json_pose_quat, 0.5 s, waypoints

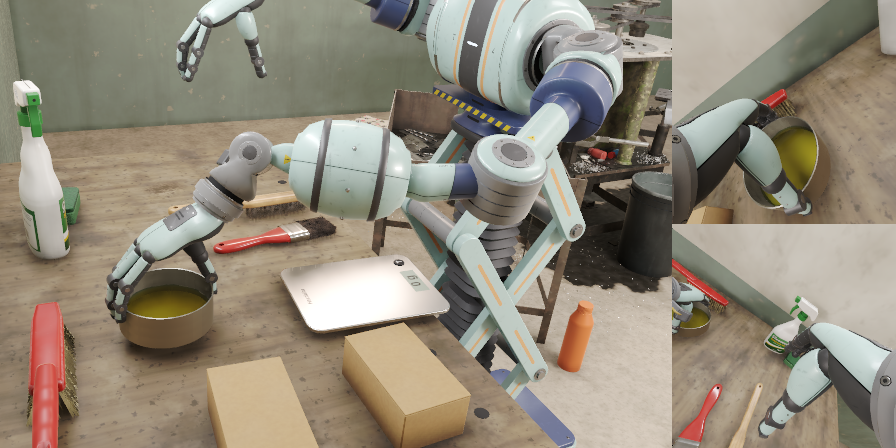R 599 23 282, 0 0 -100, 100 0 0, 96, tips 15 -12 123, 21 106 124, 4 106 125, -13 107 122. L 750 288 58, 5 1 -100, -99 -8 -5, 96, tips 18 15 121, 21 -111 119, 4 -111 124, -14 -109 120. Camera 858 1012 532, -39 -81 -45, -91 40 7
{"right": {"position": [0.599, 0.023, 0.282], "rotation": [0.000, 0.707, 0.707, -0.001], "gripper": 0.096, "thumb": [0.015, -0.012, 0.123], "index": [0.021, 0.106, 0.124], "middle": [0.004, 0.106, 0.125], "ring": [-0.013, 0.107, 0.122]}, "left": {"position": [0.750, 0.288, 0.058], "rotation": [0.023, -0.736, 0.676, -0.015], "gripper": 0.096, "thumb": [0.018, 0.015, 0.121], "index": [0.021, -0.111, 0.119], "middle": [0.004, -0.111, 0.124], "ring": [-0.014, -0.109, 0.120]}}

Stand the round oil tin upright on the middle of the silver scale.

{"right": {"rotation": [0.000, 0.707, 0.707, 0.000]}, "left": {"position": [0.654, 0.287, 0.083], "rotation": [0.025, -0.705, 0.709, -0.016], "thumb": [0.012, -0.007, 0.124], "index": [0.020, -0.101, 0.123], "middle": [0.004, -0.096, 0.126], "ring": [-0.012, -0.101, 0.122]}}
